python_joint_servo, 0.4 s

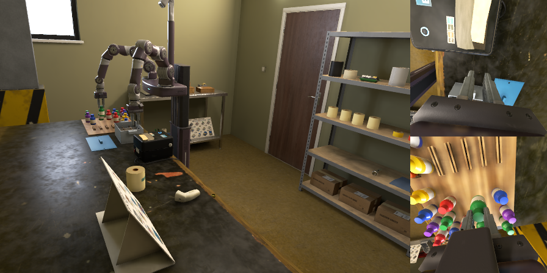R joints 15 45 29 85 1 20 -106, 453 -293 1042, 1 0 -100, 100 -1 1, 25. L joints 35 34 29 99 -1 17 -125, 358 395 1082, 0 0 -100, 100 -1 0, 22. Torso joints 960. Base. Camera 833 2115 1622, -48 -81 -33, -87 49 5
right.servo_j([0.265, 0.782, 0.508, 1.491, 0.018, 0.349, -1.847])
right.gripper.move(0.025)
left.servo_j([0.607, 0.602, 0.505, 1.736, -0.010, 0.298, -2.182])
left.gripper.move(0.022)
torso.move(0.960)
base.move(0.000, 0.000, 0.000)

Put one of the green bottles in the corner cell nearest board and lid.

right.servo_j([0.097, 0.623, 0.531, 1.632, 0.017, 0.353, -1.679])
right.gripper.move(0.000)
left.servo_j([0.607, 0.603, 0.504, 1.733, -0.009, 0.299, -2.181])
